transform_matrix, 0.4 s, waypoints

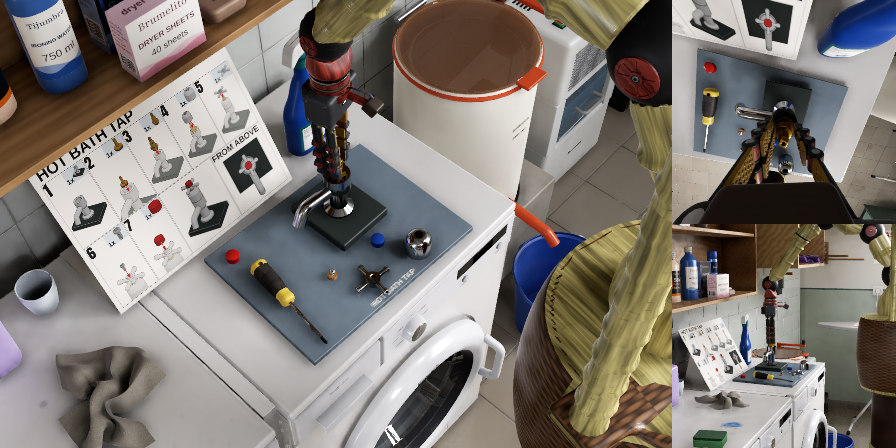R 615 169 167, -1 0 -100, 47 -88 -1, 32. Camera -269 647 1296, 54 -28 -79, -52 -85 -5
matrix: 0.881 0.473 -0.014 0.615 0.474 -0.881 0.003 0.169 -0.010 -0.010 -1.000 0.167; gripper: 0.032

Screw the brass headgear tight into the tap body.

matrix: 0.170 0.985 -0.016 0.615 0.985 -0.170 0.000 0.169 -0.003 -0.015 -1.000 0.167
